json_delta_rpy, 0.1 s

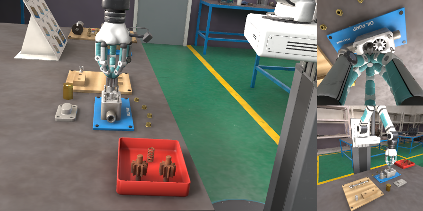R 561 144 133, 0 0 -100, 86 52 0, 6, tips 0 -12 146, 11 -3 146, 6 9 145, -6 9 146, -10 -4 146. Camera 346 1198 441, 6 -94 -35, -99 -10 9

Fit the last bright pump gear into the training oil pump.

{"arm": {"position": {"x": -0.6, "y": -0.3, "z": -7.1}, "rotation": {"roll": -0.3, "pitch": 0.1, "yaw": 0.6}, "grip": 0.00}}
